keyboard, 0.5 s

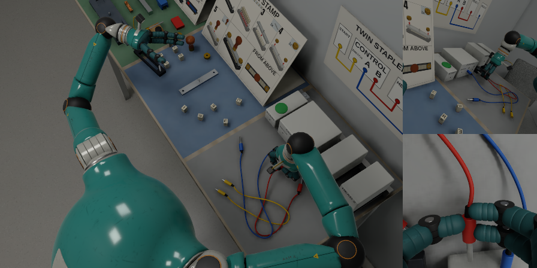R 175 1271 550, -11 98 15, -60 -18 78, 5, tips 0 -13 129, 12 7 130, -12 10 131. L -167 1058 879, 92 7 -38, -33 -39 -86, 126, tips 0 75 145, 12 -74 147, -12 -74 147. Base. Camera 1310, -6 88 47, 100 7 0

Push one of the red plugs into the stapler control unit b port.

R> d4 f5 w9 i1 e2 j1 x5
